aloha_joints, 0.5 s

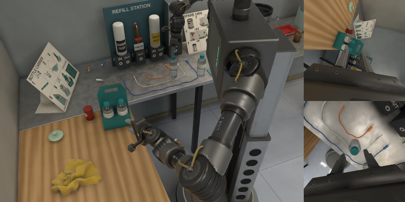R joints 96 98 -121 122 -64 -17 -57, 271 -556 204, 11 -3 -99, -23 -97 0, 56. L joints 61 60 -104 122 11 -16 -29, 502 170 281, 60 -71 -37, 24 -29 93, 36. Torso joints 928. Base. Camera 359 988 1144, 4 -75 -66, -100 0 -5
[1.072, 1.048, -1.811, 2.130, 0.198, -0.279, -0.499, 0.32, 1.681, 1.716, -2.114, 2.125, -1.110, -0.299, -0.993, 0.51, 0.928, 0.000, 0.000, 0.000]

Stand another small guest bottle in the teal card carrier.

[1.072, 1.048, -1.811, 2.131, 0.198, -0.279, -0.501, 0.32, 1.611, 1.660, -2.211, 2.064, -0.935, -0.331, -1.041, 0.45, 0.928, 0.000, 0.000, 0.000]
